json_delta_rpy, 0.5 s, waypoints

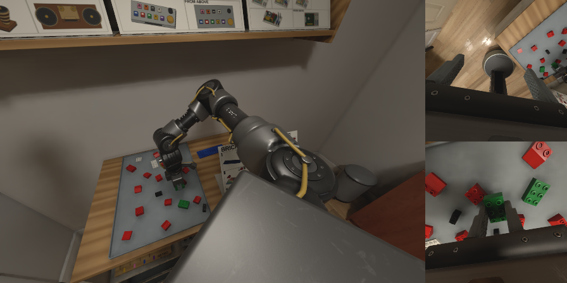R 460 -286 65, 0 -1 -100, -85 52 0, 30. L 585 186 484, 0 0 -100, 0 -100 0, 110. Base. Head -54 41. Camera 99 -67 693, 44 -61 -66, -81 -58 0

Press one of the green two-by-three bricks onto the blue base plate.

{"right": {"position": {"x": 46.6, "y": -188.8, "z": -0.4}, "rotation": {"roll": 0.3, "pitch": -0.1, "yaw": 0.5}, "grip": 0.00}, "left": {"position": {"x": 0.5, "y": -1.0, "z": -0.1}}, "base": {"forward": 0.2, "left": 0.0, "turn_left": 0.0}, "head": {"pan": 0.1, "tilt": 0.0}}
